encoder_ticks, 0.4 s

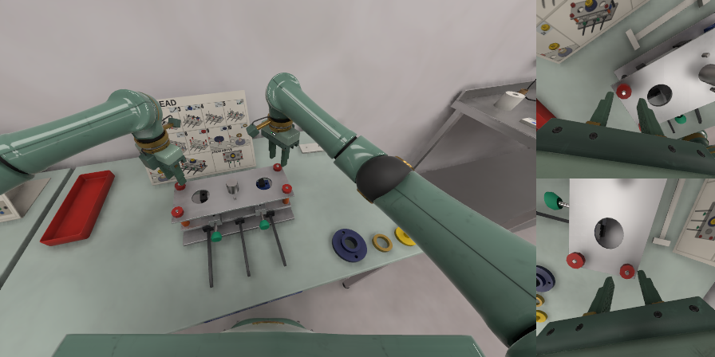R joints 74 -1 -52 58 101 -137 144, 566 -31 158, 0 0 -100, 74 67 0, 42. L joints 82 51 -78 100 119 -114 -122, 483 275 157, 1 1 -100, -46 -89 -1, 42. Torso joints 369. Base. Head 0 49. Camera 134 0 552, 66 0 -75, 0 -100 0
2886,2040,1460,2712,3197,495,3688,42,2983,2632,1161,3191,3404,749,660,42,369,0,0,2048,2050,2603

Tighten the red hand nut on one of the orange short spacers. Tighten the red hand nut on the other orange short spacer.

2870,2050,1477,2759,3226,442,3348,42,3033,2646,1104,3217,3421,777,1044,42,369,0,0,2048,2050,2603
